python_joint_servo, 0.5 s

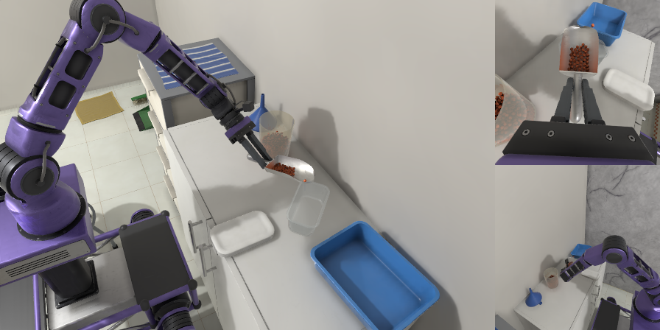R joints -27 42 -18 104 -65 45 -51, 586 -61 108, 35 -72 -60, -89 -46 3, 16. Torso joints 86. Camera 223 -680 799, 31 64 -70, 90 -44 1
arm.servo_j([-0.474, 0.729, -0.313, 1.813, -1.131, 0.785, -0.897])
arm.gripper.move(0.016)
torso.move(0.086)

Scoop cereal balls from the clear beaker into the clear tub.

arm.servo_j([-0.361, 0.665, -0.234, 1.807, -1.012, 0.710, -1.044])
arm.gripper.move(0.000)
